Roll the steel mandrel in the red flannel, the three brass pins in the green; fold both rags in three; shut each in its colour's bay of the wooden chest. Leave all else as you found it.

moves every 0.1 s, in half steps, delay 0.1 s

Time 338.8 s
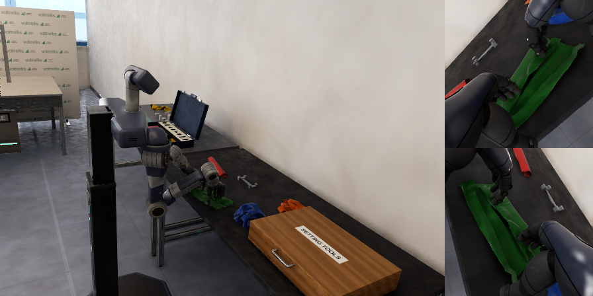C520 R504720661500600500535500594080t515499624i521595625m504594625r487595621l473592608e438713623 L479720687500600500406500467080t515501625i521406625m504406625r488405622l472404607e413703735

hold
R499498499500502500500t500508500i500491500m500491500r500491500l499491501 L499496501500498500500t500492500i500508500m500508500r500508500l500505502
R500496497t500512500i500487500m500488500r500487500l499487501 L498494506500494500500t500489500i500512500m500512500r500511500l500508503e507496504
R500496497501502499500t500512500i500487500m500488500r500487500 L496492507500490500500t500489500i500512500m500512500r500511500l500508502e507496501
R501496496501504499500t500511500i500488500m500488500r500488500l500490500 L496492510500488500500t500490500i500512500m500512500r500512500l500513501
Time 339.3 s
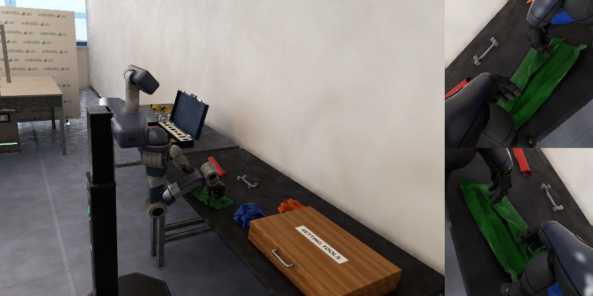C520 R505720660500600500536500593063t515507624i521585625m504585625r487585621l472581609e438713623 L479719687500600500407500464063t515493625i521415625m504415625r488414622l472410609e414703735

R501496496500504500500t500510500i500488500m500488500r500488500l500490500 L495492512500488500500t500490500i500512500m500512500r500512500l500511500
R501496496500504500500t500510500i500488500m500488500r500488500l500495500 L497494513500488500500t500490500i500512500m500512500r500512500l500511500
R501498496500504500500t500510500i500495500m500495500r500495500l500496500 L498496511501488501500t500491500i500505500m500506500r500505500l500505500
R502498494500504500500t500508500i500495500m500495500r500495500l500498500 L496496510501488501500t500500499m500501500r500504500l500506500
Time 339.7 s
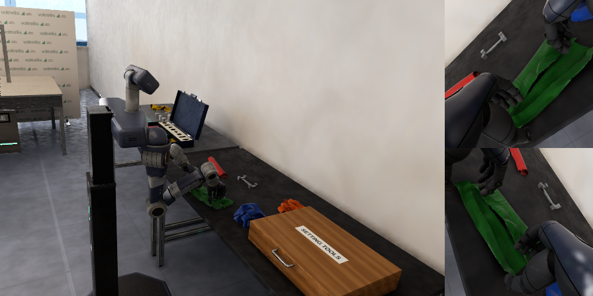C520 R505719660500600500538500592037t515519625i521571625m504571625r487571621l472572609e438712623 L478718690500600500411500455038t515482625i521429625m504429626r488428622l472424609e414703734

R502498494t500503500m500498500 L495496512500486500500t500494499i500505499m500503499r500502500
R501498496500504500500t500502500m500497500 L496498510500486500500t500496500i500502500m500502500
R501500496501504499500t500505499i500498500 L498500511501488499500t500493499i500504499m500503499
R501500496501504499500t501512497i500495499m500497499 L498500511501488499500t500499500i500499500m500500501
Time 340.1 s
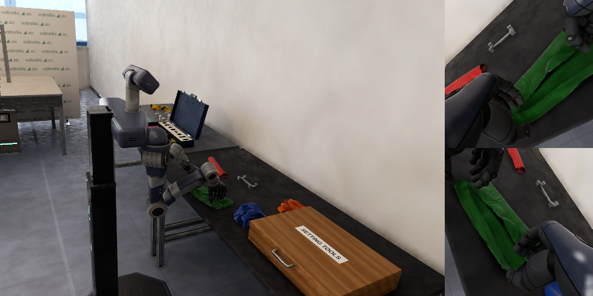C520 R506719659500600500541500591028t515525625i521567625m504568625r487568621l472570609e438713623 L478717693500600500416500446029t515476624i521432625m504431625r488430622l472428609e414704733

R501502496500506500500t500501500i500501500m499500500 L495500512500488500500m500499500
R500504494500506500500i500501500m500501500 L495504512500488500500t500501501
R500508494500506500500 L498508511500488500500
R502510494500506500500e493502493 L496508510500488500500
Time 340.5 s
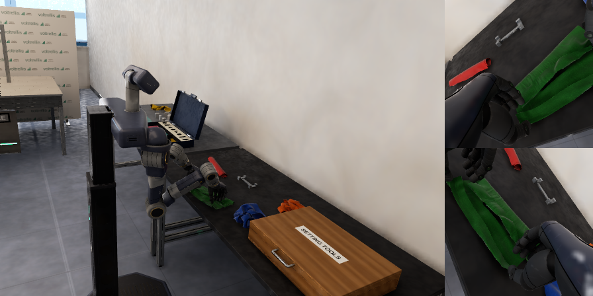C520 R506720658500600500545500589024t515528624i521567625m504567625r487568621l472570609e437713621 L477718696500600500421500439030t515476624i521432625m504431625r488430622l472428609e413705732

R501510496500506500500 L496508507500490500500
R500506497500504500500 L498506506500494500500
L497502503
R499500499
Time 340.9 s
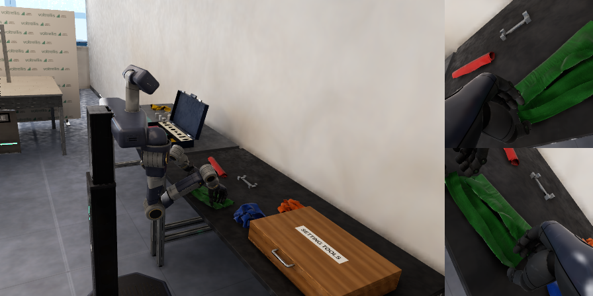C520 R507722657500600500548500588026t515527624i521567625m504568625r487568621l472570609e436713619 L477720697500600500425500434029t515475625i521432625m504431625r488430622l472428609e411705732

hold
hold
R499506499 L499510499501502501500
R499514499 L497518500501504501500
R499518499 L497522500501506499500e481500510
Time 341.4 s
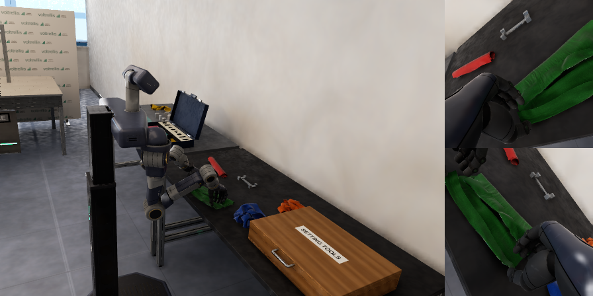C520 R507723657500600500548500588026t515527624i521567625m504568625r487568621l472570609e436714617 L477721698499600500424500435029t515475625i521432625m504431625r488430622l472428609e410706732

R499520499 L497522500501506499500
R499518499 L497522500500506500500
R499516499 L497520497500506500500
R499510499 L497512497
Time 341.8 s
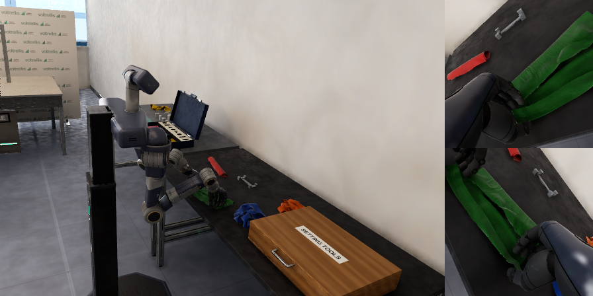C520 R507727657500600500548500588026t515527624i521567625m504568625r487568621l472570609e435715612 L477726698500600501421500438029t515475625i521432625m504431625r488430622l472428609e406706734

hold
hold
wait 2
Rt500504500i500497500m500496500r500496500l500495500 Lt500495500i500503500m500504500r500505500l500504500
Rt500505500i500496500m500495500 Lt500494500m500505500l500505500
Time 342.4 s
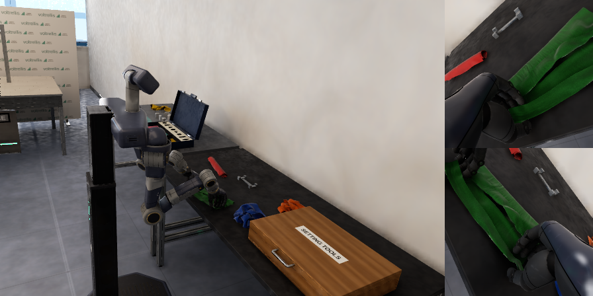C520 R507728657500600500548500588025t515527624i521566625m504567625r487567621l472569609e435715611 L477727698500600501421500439028t515474625i521432625m504431625r488431622l472429609e405706734

Rt500505500i500496500r500495500l500494500 L497500497i500504500m500505500r500506500l500505500
R496500499t500504500i500496500m500495500r500495500l501494500 L496500496t500495500i500504500m500505500r500506500l500506500
Rt500504500i500496500m500495500r500495500l501494500 Lt500495500m500505500r500506500l500506500
Rt500504500i500496500m500495500r500495500l500494500 L497498497t500495500i500504500m500505500r500506500l500506500
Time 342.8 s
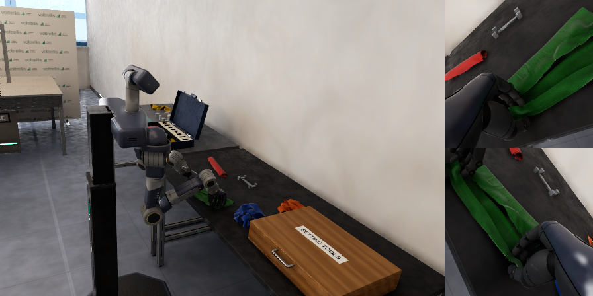C520 R507728657500600500548500588013t515533624i521561625m504561625r487560621l473561610e435715610 L476727697500600501421500439015t515468625i521437625m504438625r488439622l472436609e405706734

Rt500504500i500495500m500495500r500495500l500494500 Lt500495500i500504500m500505500r500506500l501506500
Rt500504500i500495500m500495500r500495500l500494500 L497500497t500495500i500504500m500505500r500506500l501506500
Rt500505500i500495500m500495500r500495500l500494500 L496500499t500495500i500504500m500505500r500506500l500506500
Rt500505500i500495500m500495500r500495500l500494500 L496498499t500495500i500504500m500505500r500506500l500506500
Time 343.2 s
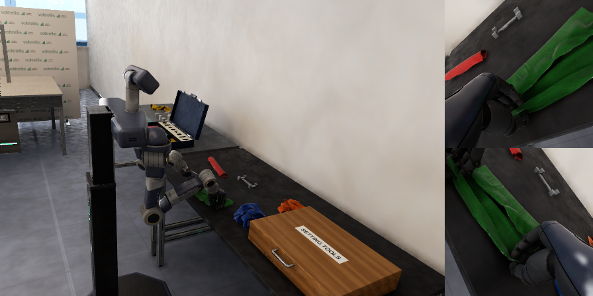C520 R507728657500600500548500588002t515538624i521555625m504555625r487554622l472554610e435715610 L476727697500600501421500439005t516462625i521441625m504444626r488446622l472444610e405706734

Rt500505500i500495500m500495500r500495500l500495500 L497498497t499494500i500504500m500505500r500506500l500506500
Rt500506500i500494500m500495500r500495500 L497500497t499493499i500504500m500506499r500505499l500506500
Rt500507500i500493499m500494500r500495500 L497500497t499493499i500505500m500506499
R497498497t500508499i500493498m500495499 L497500497i500506500m500506499
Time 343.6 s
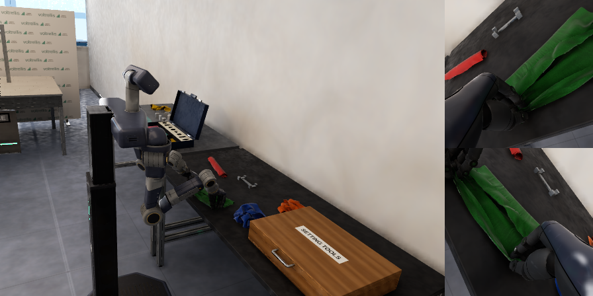C520 R507728657500600500548500588000t515539626i521553626m504551627r487549622l472549610e435715610 L475727696500600501421500439000t515459626i521444626m504448626r488452621l472451610e405706733

Rt500509497i499493498m500496498 L496500496t500498499i500507499
Rt502520494i498488496m501493497 Li500508498
R499500499t502527490i498484494m501491496 Lt500490497i499506498
Rt503528490m501491496 Lt501481494i499509497m501504498
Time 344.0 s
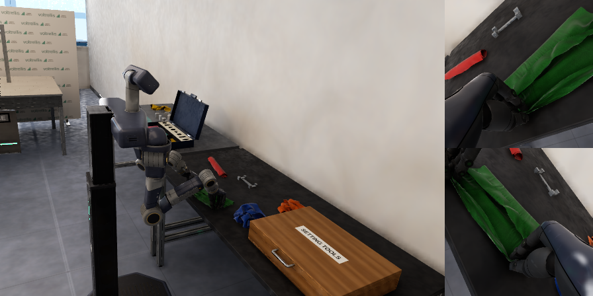C520 R507728657500600500548500588000t515539626i522551626m504550627r487547622l472549610e435715610 L475727696500600501421500439000t515462626i521447626m504451626r488453621l472451610e405706733

Rt503528489 Lt502474491i498512495m501506497
Lt502473490i499514494m501506496
hold
hold
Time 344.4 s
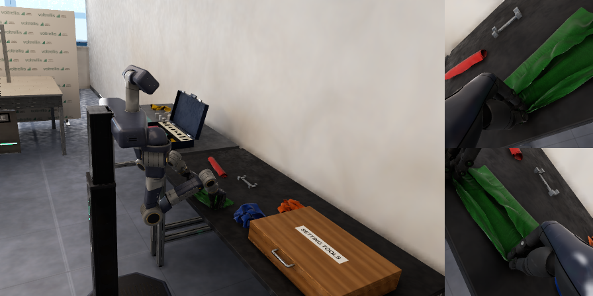C520 R507728657500600500548500588000t516540626i526550626m504548627r487547622l472549610e435715610 L475727696500600501421500439000t516459626i523446627m504451625r488453621l472451610e405706733

hold
R499496499 L497494500
R500492500499502501500 L497490500499500501500
R501486501 L499488499496502502500
R503482503497502503500 L499484499496502502500
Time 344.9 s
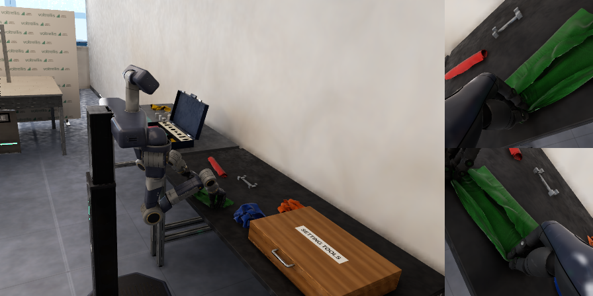C520 R507727657499600500549501587000t516540626i526550626m504548627r487547622l472549610e435714614 L475726696499600500421499439000t516459626i523445627m504451625r488453621l472451610e405706733

R503482503496502502500 L500482500
R503482503496502502500 L500482500499502501500
R501482501 L499482499497502503500
R503482500499502501500 L499482499
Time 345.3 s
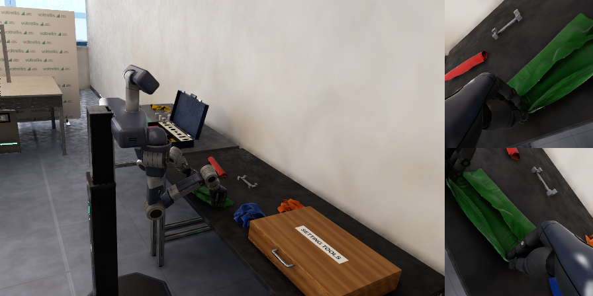C520 R508723658498600497550503587000t516540626i526550626m504548627r487547622l472549610e437713622 L475722696498600498420497440000t516459626i523445627m504452625r488453621l472451610e408706733

R503484500497502503500 L499484499499500501500
R501488501 L499490499499500501500
L499496499499502501500
R499498499
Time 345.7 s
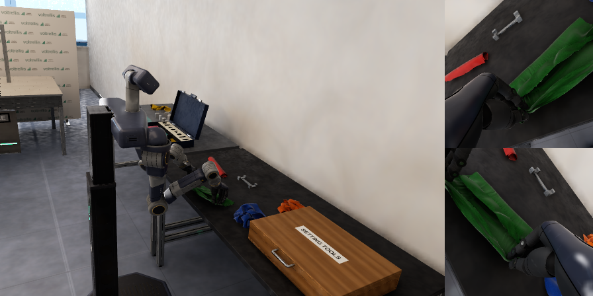C520 R509720658496600496551505586000t516541626i526550626m504548627r487547622l472549610e439711627 L475720696496600496420495441000t516459626i523445627m504452625r488453621l472451610e409706732

hold
L499498499
hold
R499498499
R501494501500502500500 L500494500
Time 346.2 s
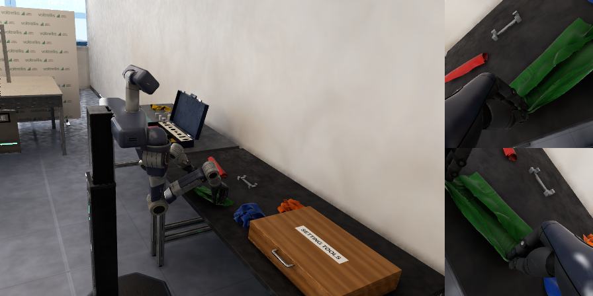C520 R509720658496600496551505586000t516540626i526550626m504548627r487547622l472549610e439711627 L475720696496600496419495441000t516459626i523445627m504452625r488453621l472451610e409706732

R504486504499502501500 L501488501499500501500
R506480508497502503500 L503482505497500503500
R510478509497504503500 L506478508496500502500
R513478512496504502500e520478547 L507478507496502502500
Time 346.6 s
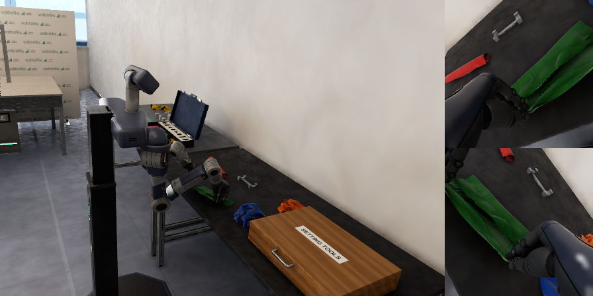C520 R510716660494600495552507585000t516541626i526550626m504548627r487547622l472549610e442709634 L476716697495600494420492441000t516459626i523445627m504452625r488453621l472451610e412705733

R513478512495504503500e521476546 L509478508497502503500
R515480513496502504500 L509480511496502504500
R516482515497502503500 L512482511496502504500
R518484516497502503500 L515482513496500504500
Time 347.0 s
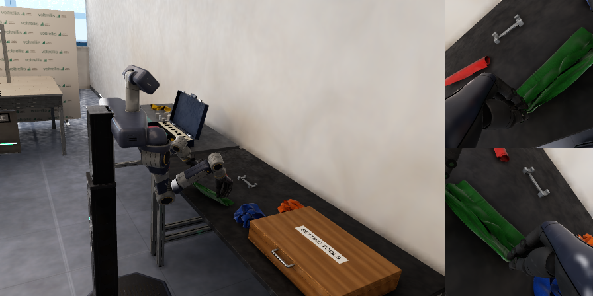C520 R514712663491599492554512583000t516541626i526550626m504548627r487547622l472549610e447704642 L479712700492599491419488443000t516459626i523445627m504452625r488453621l472451610e416702735

R519484517495502503500 L515482516496502504500
R519486517495502503500 L517486517496502502500
R519490517497500503500 L517490517496502502500
R519494517496500504500 L517494517496500504500
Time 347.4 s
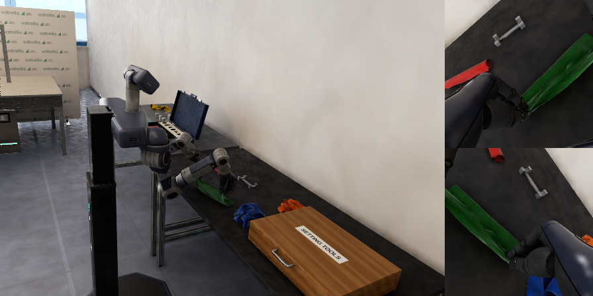C520 R518709667488599489554516582000t516541626i526550626m504548627r487547622l472549610e452700647 L483709703489599488419484444000t516459626i523445627m504452625r488453621l472451610e419700737

R521498519496502504500 L518496519495500506500
R522500517495502503500 L520500520495500506500
R521500519493502505500 L520502520495500506500
R521502519495502506500 L518502519495500506500e508488512
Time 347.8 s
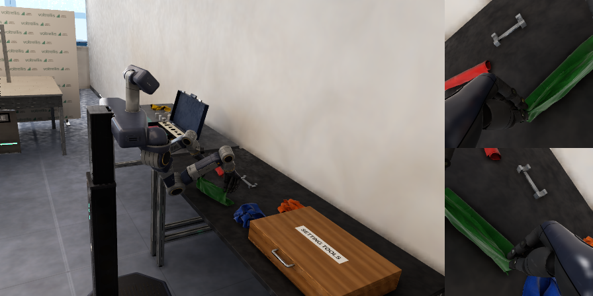C520 R523709672484597484555522581000t516541626i526550626m504548627r487547622l472549610e457696651 L487709708484597484420478445000t516459626i523445627m504452625r488453621l472451610e421698738

R519504517495502506500 L518502519493500505500e506488514
R515504513 L515504516
R510504509496500502500 L511504512497500503500
R506500505 L504502504
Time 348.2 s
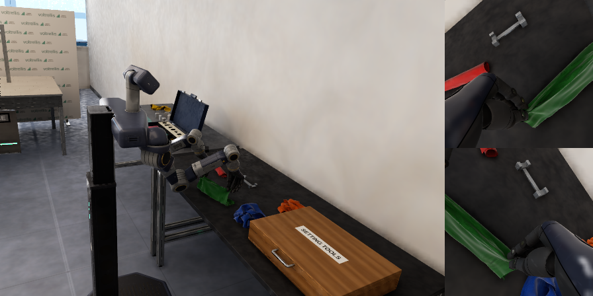C520 R527711675480596481554527579000t516541626i526550626m504548627r487547622l472549610e460693653 L491710711481596480420473446000t516459626i523445627m504452625r488453621l472451610e422696740

hold
hold
hold
hold
R501502501 L502502504
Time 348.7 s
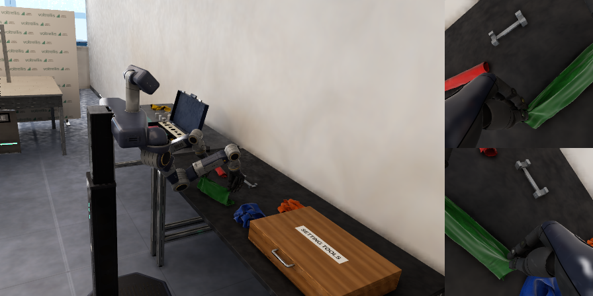C520 R527710675481596480554527579000t516541626i526550626m504548627r487547622l472549610e461692653 L491710711480596480420473446000t516459626i523445627m504452625r488453621l472451610e423696740

R507506504499500501500 L506504508499500501500
R512508508497500503500 L512506511497500503500
R515508513497500503500 L515508513497500503500
R516510515497500503500 L515510516497500503500
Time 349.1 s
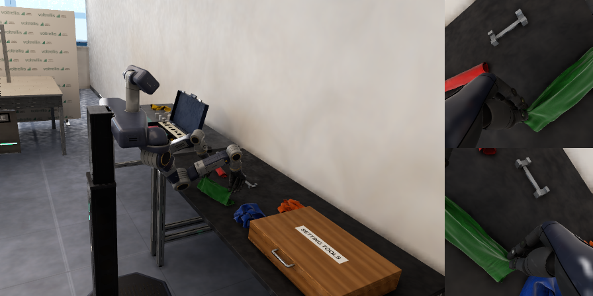C520 R530712678479595479554529579000t516541626i526550626m504548627r487547622l472549610e463691654 L493712714479595479421470446000t516459626i523445627m504452625r488453621l472451610e423695741

R516512512497500503500 L515512516497500503500
R513512512497500503500 L514512515497500503500
R513512512497500503500 L512514513497500503500
R515514510496500504500 L513514512497500503500
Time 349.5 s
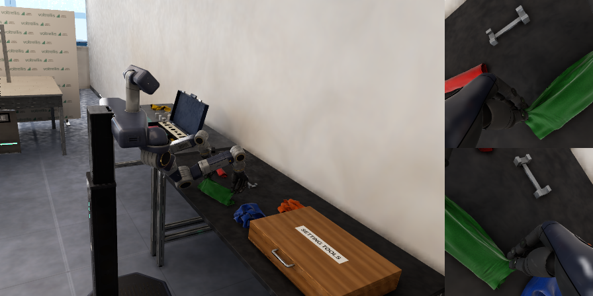C520 R533715680476594477553533578000t517541626i526550626m504548627r487547622l472549610e465689654 L496715717476594477422467447000t516459626i523445627m504452625r488453621l472451610e424695741

R515516510496500504500 L513514512496500504500
R515516510497500503500 L514516515496500504500
R512518511497500503500 L512518513497500503500
R512518511496500504500 L509520511497500503500
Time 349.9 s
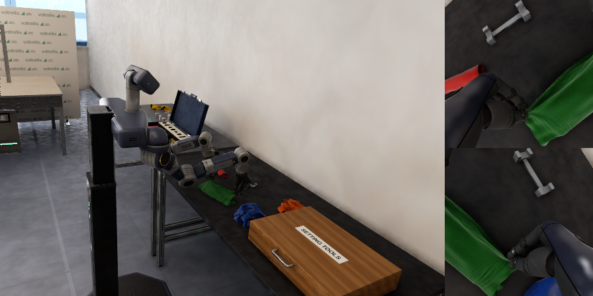C520 R536719683473593474552537577000t517541626i526550626m504548626r487547622l472549610e469686655 L500718720473593474423463448000t516459626i523445627m504452625r488453621l472451610e425694741

R510518506 L509520508497500503500
R507520504497500500500e509490502 L506520505497500503500
R503522503 L503520505
R501518501 L500520503
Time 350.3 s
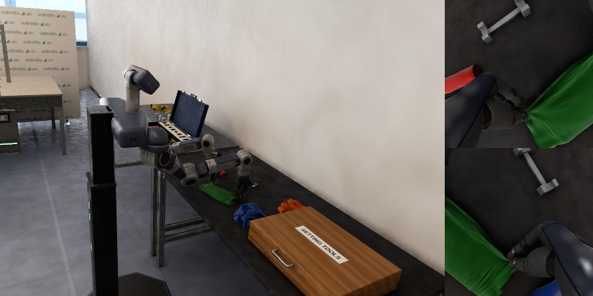C520 R538724685471591472551540576000t517541626i526550626m504548626r487547622l472549610e471684655 L502724722471591472424460450000t516459626i523445627m504452625r488453621l472451610e425694741

R500514500 L499514501
hold
L499502499
hold
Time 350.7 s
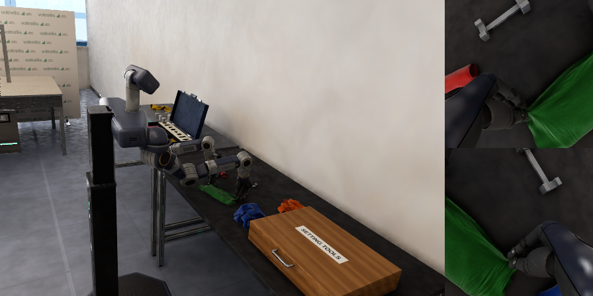C520 R538726685471591472551540576000t517541626i526550626m504548626r487547622l472549610e471685655 L502726722471591472424460449000t516459626i523445627m504452625r488453621l472451610e424695740

hold
Rm501493496r500501500 Lt501476490i497515494l500499500
Rt500517494i494492497m501499498r500505501l499505500 Lt500485494i497508497m500500499r499495501l499495500
Rt499499498i496505500m500509499r499512501l499512501 Lt499502498i498494500m500489500r499486501l499486501
Rt499488498i496516500m500520501r500515500l500517500 Lt499514499i499489499m500487500r499483501l500482500
Rt500485498i499516499m500516499r500516499 Lt499517499i500489498m500483500r500487500l501484500
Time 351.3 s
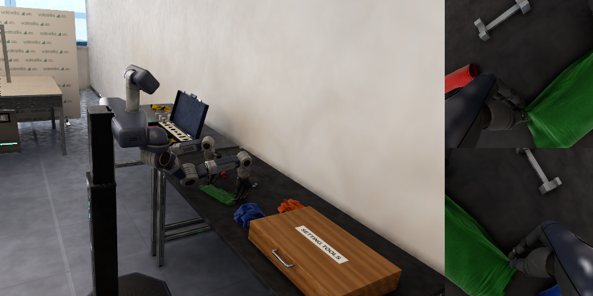C520 R538726685471591472551540576000t515540625i523552626m504553626r487554622l471556610e471685655 L502726722471591472424460449000t516458624i521443627m504446625r487445622l471443610e424695740

Rt500485499i498516499m500512499r501510499l501506499 Li500491499r501492499
Rt500493500i499507499m500504499r501506500l501506499 Lt500506500m500494500r501495499l501496499
Li500499500
hold
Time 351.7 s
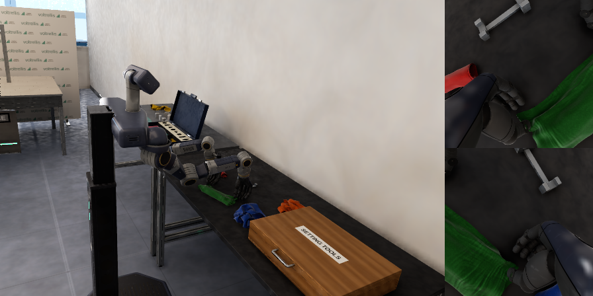C520 R538726685471591472551540576028t515525624i521569625m504568625r488567622l472567609e471685655 L502726722471591472424460449027t515474624i521432625m504433625r487433621l472431609e424695740

Rt500501500i500499500l500501500
Rm500499500
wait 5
R498498496
hold
hold
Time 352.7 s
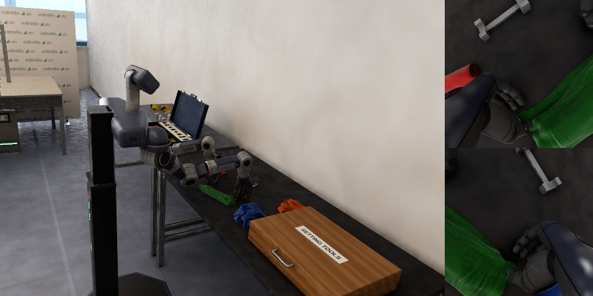C520 R538726685471591472551540576026t515526624i521567625m504567625r488567622l472570609e471685655 L502726722471591472424460449026t515474624i521433625m504433625r487432621l473430609e424695740

hold
R504492504 L502492504
R510484506 L506484508
R513474506505500497500 L506474511504500496500
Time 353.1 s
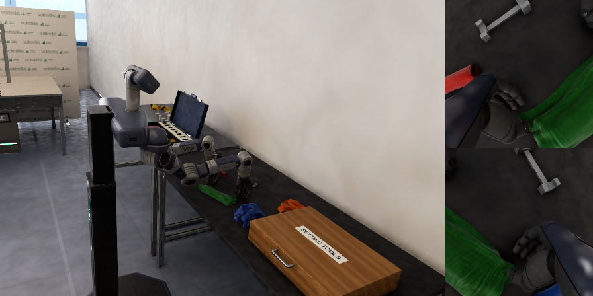C520 R540724686471591472551540576026t515526624i521567625m504567625r488567622l472570609e473683655 L503724723471591472424460449026t515474624i521433625m504433625r487432621l473430609e425694741

R512466505509502492500 L505464512508500491500e502488515
R510458501512506487500 L502456510512500487500e499488516
R505456497512506484500 L499456504513500485500e498492511
R504462493509504487500 L497464503511500488500
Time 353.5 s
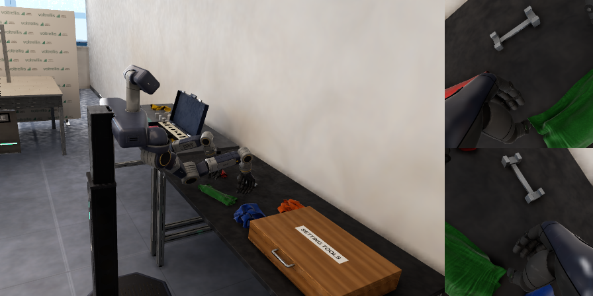C520 R542716687479596480557529577026t515526624i521567625m504567625r488567622l472570609e471684656 L504716726479596479421471447026t515474624i521433625m504433625r487432621l473430609e425692744

R501474493507502493500 L499472501509500492500
R501486496504502496500 L499484499
hold
hold
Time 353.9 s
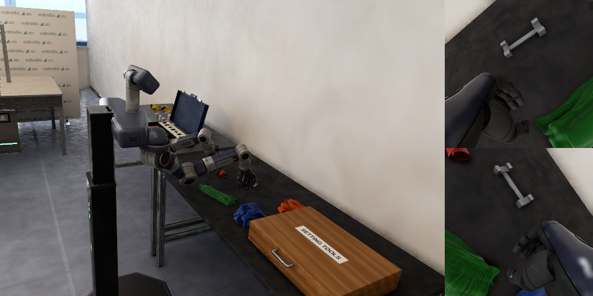C520 R543713687483597483559524577026t515526624i521567625m504567625r488567622l472570609e470684656 L504713727483597483420476445026t515474624i521433625m504433625r487432621l473430609e425691744

hold
R505492486501502499500 L498498493501500499500t500508500i500491500m500491500r500491500l500491500
R511484470501504499500 L499498486503498497500t500517500i500483500m500485500r500484500l500483500
R517478454503508497500 L500498476503496497500t500518500i500482500m500484500r500485501l500484501
R521472444502510494500 L500500470504496496500t500513500m500488500r500488500
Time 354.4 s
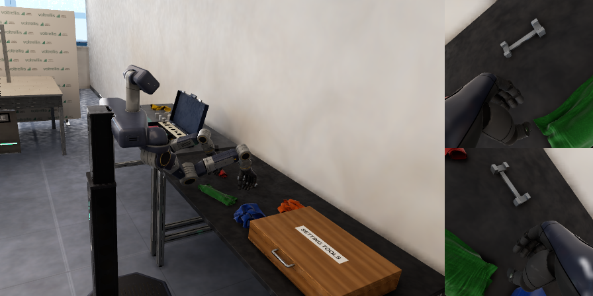C520 R545711683483597484561523576026t515526624i521567625m504567625r488567622l473570609e471684655 L504712725484597484420478444048t515484625i521421625m504422625r487421621l472418609e425692743

R522470439502510494500 L498498469507496495500l501498500
R522472436504510496500e517494493 L500498467505496497500l500498499
R520474438504510496500 L501498469505494497500
R520474438502512494500 L501500469505494497500
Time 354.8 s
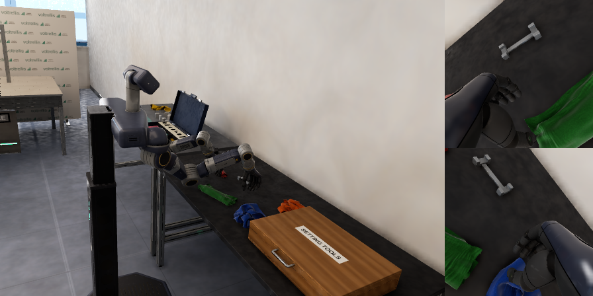C520 R550705669486598489568518572026t515526624i521567625m504567625r488567622l472570609e474684653 L504712718488598487421482441065t515493624i521414625m504414625r487413621l473412609e428693741

R519476437502512494500 L501500469504496496500
R517476435502510494500 L501498469504496496500
R519478437502510494500 L501498469505496497500
R519480437502510494500 L504498469505496497500
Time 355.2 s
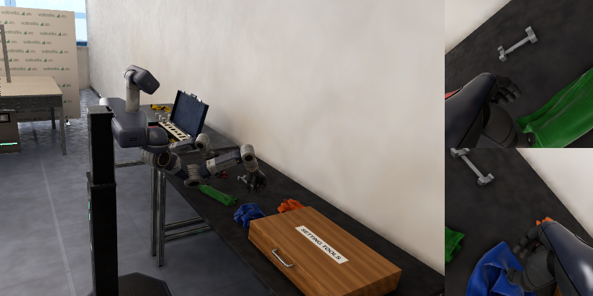C520 R555700656490599492574513566026t515526624i521567625m504567625r488567622l473570609e479684650 L505712712491599491423487437065t515493624i521414625m504413625r487413621l472410609e430693738

R517482435502510494500e522492487 L505500467504496496500
R517482435504510496500e523490489 L505502467505496494500
R516484434504510496500 L502506467504496496500
R513484434502508494500 L504508466504496496500
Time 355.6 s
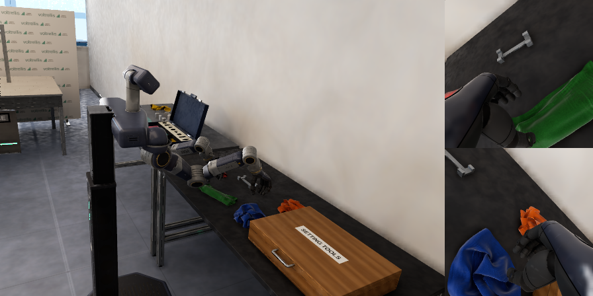C520 R559696642493600495579508560026t515526624i521567625m504567625r488567622l473570609e484683647 L506713705495600494425492435065t515493624i521414625m504413625r487413621l472410609e434693734

R512484433502508494500 L505512467504496496500e518496486
R510486431504510496500 L505514467504496496500
R509488433504510496500 L507514466504496496500
R509488436502508494500 L505514464504496496500
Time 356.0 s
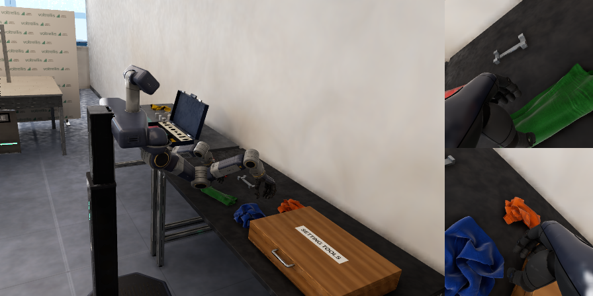C520 R563693627497600498584504555026t515526624i521567625m504567625r488567622l472570609e489682641 L508716698498600497427497432065t515493624i521414625m504413625r487413621l472410609e437693731

R507490444502506494500 L504512471504496496500
R503494460503506497500e513492488 L503510481
R500498482 L501504493
R498498496 L499500499
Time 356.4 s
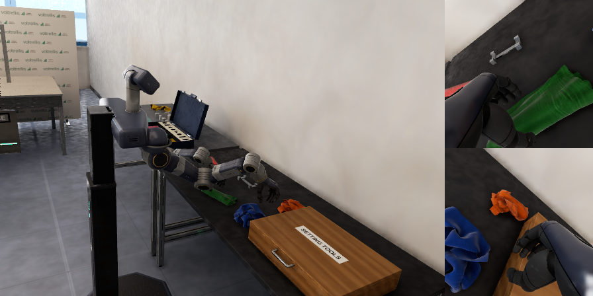C520 R564691616500600501586500550026t515526624i521567625m504567625r488567622l472570609e492680638 L510718692500600500428500430065t515493624i521414625m504413625r487413621l472410609e439693728

hold
hold
L497498500
hold
R497498503
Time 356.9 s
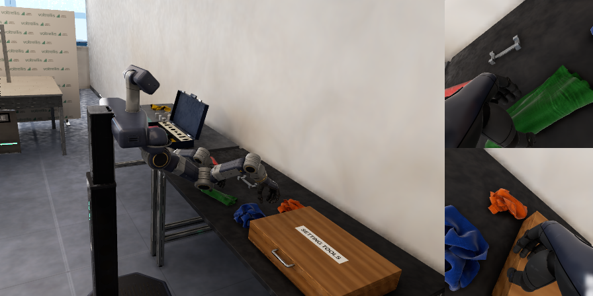C520 R564691616500600500586500550026t515526624i521567625m504567625r488567622l472570609e493680638 L510718692500600499428500430065t515493624i521414625m504413625r487413621l472410609e439693727

L497498503
R496498502
hold
hold
hold
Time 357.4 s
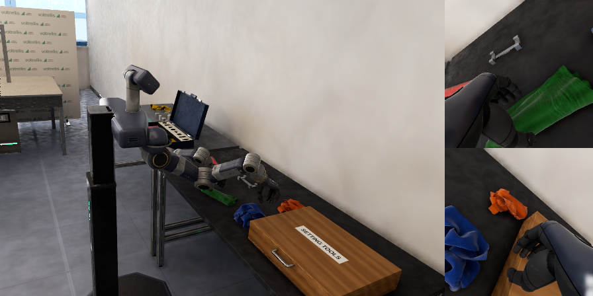C520 R564691616500600500586500550026t515526624i521567625m504567625r488567622l472570609e492680638 L510718693500600499428500430065t515493624i521414625m504413625r487413621l472410609e439693728

L497512500503500500500
L497524500
L497528500
L497528500
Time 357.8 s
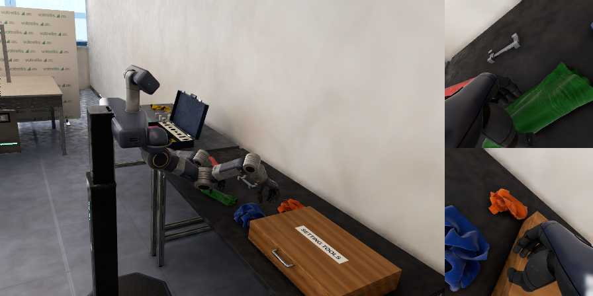C520 R564691616500600500586500550026t515526624i521567625m504567625r488567622l472570609e492680638 L510723693500600501428500430065t515493624i521414625m504413625r487413621l472410609e437695727

L497528500
L497526500
L497516500500498500500
hold
